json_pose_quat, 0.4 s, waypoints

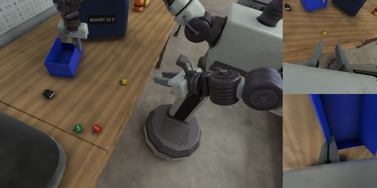R 244 -701 992, 0 0 -100, 37 -93 0, 2. L 327 -283 1110, -34 -75 -57, -91 41 0, 36. Camera 711 -260 1512, -57 -11 -81, -37 92 14
{"right": {"position": [0.244, -0.701, 0.992], "rotation": [0.001, -0.982, -0.189, 0.000], "gripper": 0.002}, "left": {"position": [0.327, -0.283, 1.110], "rotation": [0.387, 0.480, -0.746, 0.252], "gripper": 0.036}}

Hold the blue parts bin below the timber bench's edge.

{"right": {"position": [0.247, -0.662, 1.029], "rotation": [0.001, -0.972, -0.236, 0.000], "gripper": 0.000}}
